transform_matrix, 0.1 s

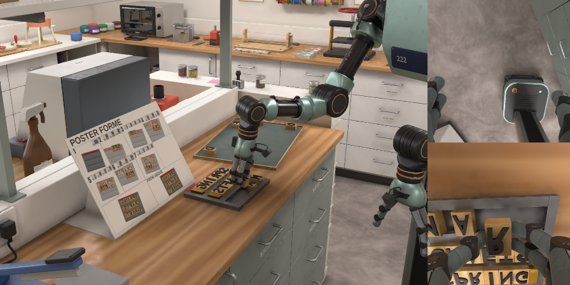R 588 -254 63, 5 -11 -99, 87 49 -1, 25, tips 0 -21 146, 12 21 146, -12 21 147. L 497 282 107, 0 0 -100, 0 -100 0, 126, tips 0 75 145, 12 -74 147, -12 -74 147. Base. Camera 1453 972 760, -49 -79 -36, -85 53 0
right matrix: -0.490 0.870 0.046 0.588 0.864 0.492 -0.106 -0.254 -0.115 -0.012 -0.993 0.063; gripper: 0.025; thumb: 0.000 -0.021 0.146; index: 0.012 0.021 0.146; middle: -0.012 0.021 0.147
left matrix: 1.000 0.000 -0.002 0.497 0.000 -1.000 -0.001 0.282 -0.002 0.001 -1.000 0.107; gripper: 0.126; thumb: 0.000 0.075 0.145; index: 0.012 -0.074 0.147; middle: -0.012 -0.074 0.147
base: 0.000 0.000 0.000

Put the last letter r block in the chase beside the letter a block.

right matrix: -0.498 0.866 0.041 0.587 0.861 0.499 -0.103 -0.254 -0.110 -0.015 -0.994 0.049; gripper: 0.010; thumb: 0.000 -0.011 0.142; index: 0.012 0.013 0.144; middle: -0.012 0.012 0.144
left matrix: 1.000 0.000 -0.001 0.498 0.000 -1.000 -0.001 0.282 -0.001 0.001 -1.000 0.107
